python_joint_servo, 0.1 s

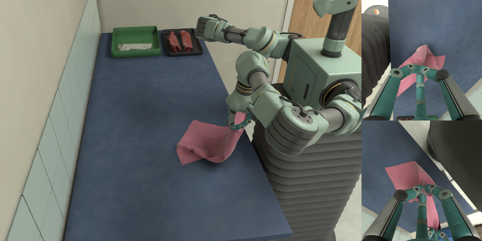R joints 101 14 -71 138 -116 129 154, 279 -55 202, 11 -6 -99, -27 96 -9, 2, tips 0 -4 148, 7 9 149, -9 7 147. L joints 109 36 -86 129 -110 107 103, 374 114 202, 11 -6 -99, 73 68 4, 2, tips 0 1 146, 6 -8 145, -12 -11 146. Torso joints 342. Base. Camera 660 934 874, -10 -79 -61, -99 13 0
right.servo_j([1.763, 0.246, -1.232, 2.409, -2.018, 2.249, 2.692])
right.gripper.move(0.002)
right.move_thumb(0.000, -0.004, 0.148)
right.move_index(0.007, 0.009, 0.149)
right.move_middle(-0.009, 0.007, 0.147)
left.servo_j([1.902, 0.625, -1.507, 2.259, -1.916, 1.872, 1.798])
left.gripper.move(0.002)
left.move_thumb(0.000, 0.001, 0.146)
left.move_index(0.006, -0.008, 0.145)
left.move_middle(-0.012, -0.011, 0.146)
torso.move(0.342)
base.move(0.000, 0.000, 0.000)

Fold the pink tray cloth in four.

right.servo_j([1.767, 0.246, -1.228, 2.405, -2.013, 2.250, 2.687])
right.gripper.move(0.023)
right.move_thumb(0.000, 0.019, 0.133)
right.move_index(-0.021, -0.012, 0.126)
right.move_middle(0.014, -0.008, 0.129)
left.servo_j([1.890, 0.619, -1.489, 2.247, -1.916, 1.894, 1.935])
left.gripper.move(0.016)
left.move_thumb(0.000, -0.018, 0.134)
left.move_index(-0.015, 0.008, 0.129)
left.move_middle(0.011, 0.007, 0.130)
